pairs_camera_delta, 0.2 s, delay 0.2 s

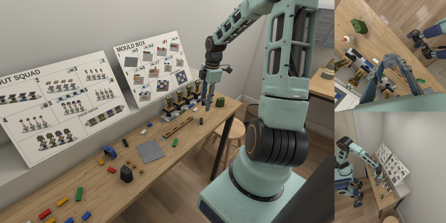R 195 -56 915, -1 79 62, 27 60 -76, 45. Base. Camera 635, 1 -79 -61

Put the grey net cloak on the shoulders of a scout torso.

position x=-45 y=-25 z=-28 rotation rx=+0.1 ry=-27.3 rz=-21.0 grip=-10
